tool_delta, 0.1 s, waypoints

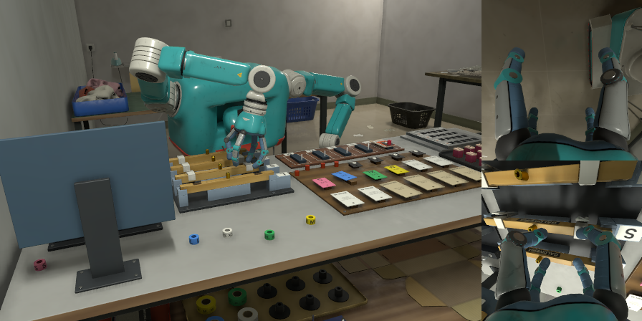R -10 339 983, -26 96 -9, 87 19 -46, 60, tips 0 -37 123, 37 0 123, 0 37 123, -37 0 123. L 346 697 1582, 0 100 0, -46 0 -89, 126, tips 0 73 123, 73 0 123, 0 -73 123, -73 0 123. Base. Camera 1241, -1 33 94, 100 4 0

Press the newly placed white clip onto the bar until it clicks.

R504504519500501500501t500500500i500500500m500500500r500500500 L500500500500500500500 B500500500
